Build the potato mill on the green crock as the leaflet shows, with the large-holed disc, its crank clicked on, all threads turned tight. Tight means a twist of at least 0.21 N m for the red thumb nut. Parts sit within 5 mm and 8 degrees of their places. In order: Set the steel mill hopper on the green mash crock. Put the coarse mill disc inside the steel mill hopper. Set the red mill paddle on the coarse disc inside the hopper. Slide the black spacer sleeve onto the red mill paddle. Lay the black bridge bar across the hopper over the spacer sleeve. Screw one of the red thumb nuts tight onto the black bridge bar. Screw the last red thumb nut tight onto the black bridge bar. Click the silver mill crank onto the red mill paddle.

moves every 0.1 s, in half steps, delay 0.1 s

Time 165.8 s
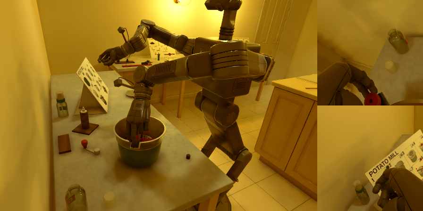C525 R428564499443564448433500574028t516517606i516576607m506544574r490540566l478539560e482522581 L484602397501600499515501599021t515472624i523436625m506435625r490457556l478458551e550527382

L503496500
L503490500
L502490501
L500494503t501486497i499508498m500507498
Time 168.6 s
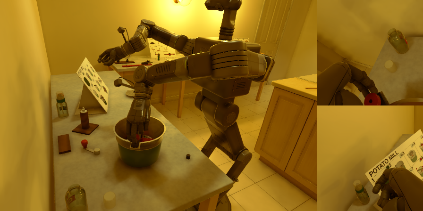C525 R428564499443564448433500574028t516517606i516576607m506544574r490540566l478539560e482522580 L484602397501600499515501599021t515472624i524437625m506435625r490457556l478458551e550527382

L503490500
L501490498
L498494496t502486497i499508498m499507498
L500500497
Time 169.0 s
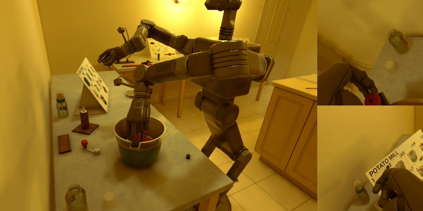C525 R428564499443564448433500574028t516517606i516576607m506544574r490540566l478539560e482522580 L484601397501600499515500599021t516472624i524437625m507435625r490457556l478458551e550527382

L501504498t502486496
L503506500
L503506500
L503504500
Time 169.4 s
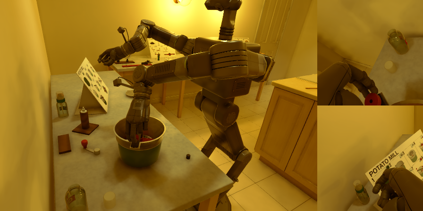C525 R428564499443564448433500574028t516517606i516576607m506544574r490540566l478539560e482522581 L484602397501600499515500599021t516472624i524437626m506435625r490457556l478458551e550527382

Lt502484495i498508497m500507497
Lt502482495i498509497m500508497
Lt502480494i498510497m500509497
Lt502479494i498510497
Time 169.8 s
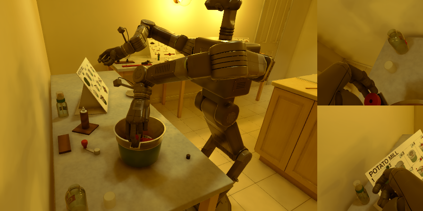C525 R428564499443564448433500574028t516517606i516576607m506544574r490540566l478539560e482522581 L484602397501600499515501599021t516472624i524437625m506435625r490457556l478458551e550527382

L504492498
L504472498m500509496
L503452500
L503440500t502486496i499507497m500507497
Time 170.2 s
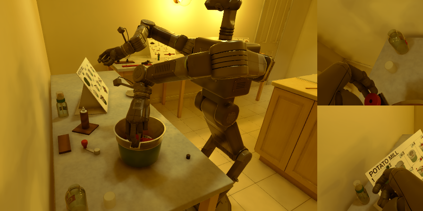C525 R428564499443564448433500574028t516517606i516576607m506544574r490540566l478539560e482522581 L484601397502600499515500599021t515471624i524437625m506435625r490457556l478458551e550527382

L504452501i499507498
L503474500
L503492500
hold
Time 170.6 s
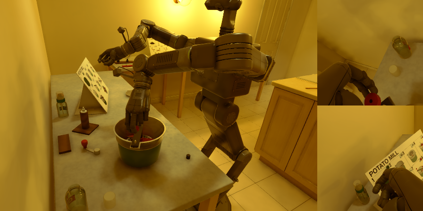C525 R429564499443564448433500574028t516517606i516576607m506544574r490540566l478539560e482522581 L484592397501600499515500599021t516472624i524437625m506435625r490457556l478458551e552522382

hold
L503498500
hold
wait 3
L506516499e500500500
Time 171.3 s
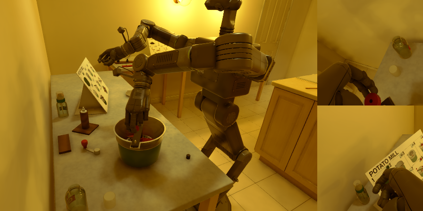C525 R428564499443564448433500574028t516517606i516576607m506544574r490540566l478539560e482522581 L484592397501600499515500599021t516472624i524437625m506435625r490457556l478458551e552522382

L507532498
L506542499
L504538498
L503524500499500502500
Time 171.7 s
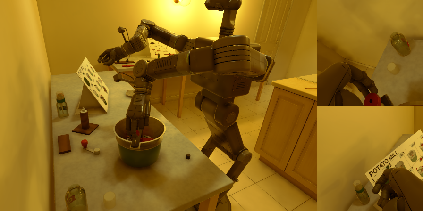C525 R428564499443564448433500574028t516517606i516576607m506544574r490540566l478539560e482522581 L484598397502600499515500599021t516472624i524437625m506435625r490457556l478458551e551524382

hold
hold
hold
L504498498
L502502497
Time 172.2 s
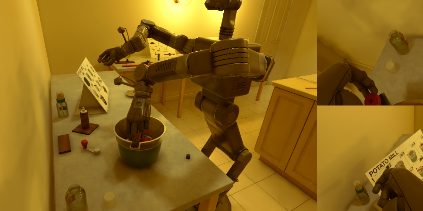C525 R428564499443564448433500574028t516517606i516576607m506544574r490540566l478539560e482522581 L484600397501600499515501599021t516472624i524437625m506435625r490457556l478458551e551526382

L502504497
L503506500
L503506500t500486496
L503506500
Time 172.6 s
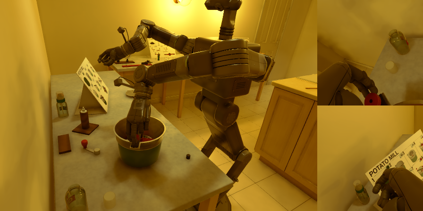C525 R428564499443564448433500574028t516517606i516576607m506544574r490540566l478539560e482522581 L484602396501600499515501599021t516472624i524437625m506435625r490457556l478458551e551526382

L503504500
hold
hold
hold
hold
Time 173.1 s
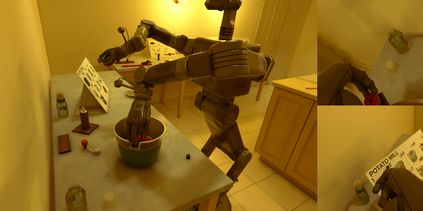C525 R428564499443564448433500574028t516517606i516576607m506544574r490540566l478539560e482522581 L484603396501600499515501599021t515472624i524437625m506435625r490457556l478458551e550527382

L503502500
L503504500500506500500
L503504500500538500500
L504500501500574500500
L504498501500596500500t503486496
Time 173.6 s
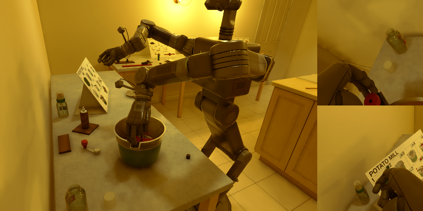C525 R428564499443564448433500574028t516517606i516576607m506544574r490540566l478539560e482522581 L484604396501600499524501597021t515472624i524437625m506434625r490457556l478458551e552527381

L504496501500600500500t503484495i498508497m500508497
L504496501500600500500t502482495i498509497m500509497
L504496501502600501500t501480493i498511496m500510496e576500462
L504496501500596503500
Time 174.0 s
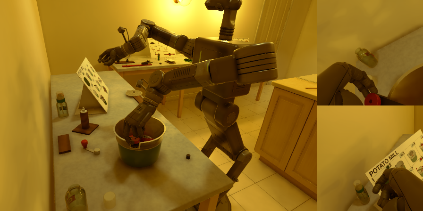C525 R429563498443564448433500574028t516517606i516576607m506544574r490540566l478539560e482522581 L485604397501600498578501562021t516471624i524437625m506435625r490457556l478458551e565526372

L504496501502592501500
L503496500502564501500
hold
L501496498499506502500
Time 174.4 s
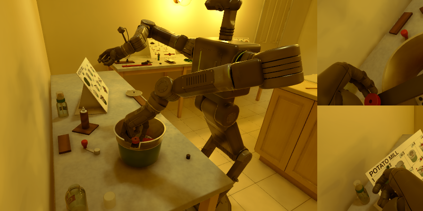C525 R429563498443564448433500574028t516517606i516576607m506544574r490540566l478539560e482522581 L485604397500600499600501508020t516471624i524437625m506435625r490457556l478458551e576526367

hold
hold
hold
Lt500490497i499505498m500505498
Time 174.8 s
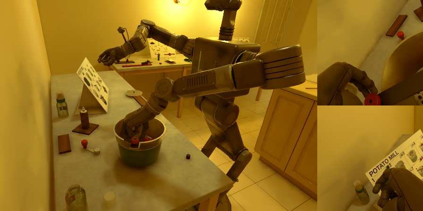C525 R428564499443564448433500574028t516517606i516576607m506544574r490540566l478539560e482522581 L485604397499600498600501506020t516471624i524437625m506435625r490457556l478458551e576526367

L502496501500494500500t500501500i500501500m500501500
L502496501503460500500i500499500m500499500e488526499
L501496498504420498500t500501500i500498500m500498500e470542503
L502496497503390500500t500501500i500497500m500498500
L500498497500380500500t500502500i500497500m500498500
